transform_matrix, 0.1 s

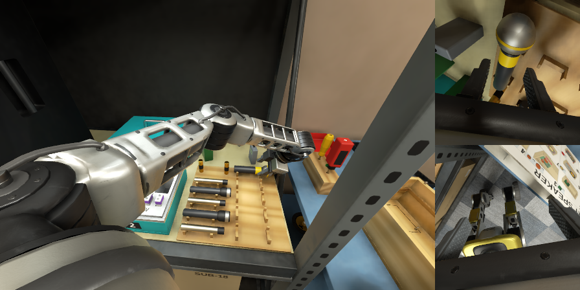R 281 -152 1167, 0 0 -100, 0 -100 0, 110. L 581 270 887, 5 55 -83, -73 -55 -41, 48. Base. Head 43 35. Camera 104 60 1345, 59 56 -58, 68 -73 0
right matrix: 1.000 0.001 0.003 0.281 0.001 -1.000 0.002 -0.152 0.003 -0.002 -1.000 1.167; gripper: 0.110
left matrix: 0.685 -0.727 0.046 0.581 -0.624 -0.553 0.552 0.270 -0.376 -0.407 -0.832 0.887; gripper: 0.048
base: 0.000 0.000 0.000
head: 0.754 0.619

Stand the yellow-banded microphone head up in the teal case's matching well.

right matrix: 1.000 0.001 0.003 0.281 0.001 -1.000 0.001 -0.152 0.003 -0.001 -1.000 1.167
left matrix: 0.682 -0.729 0.056 0.582 -0.632 -0.549 0.547 0.285 -0.368 -0.409 -0.835 0.865
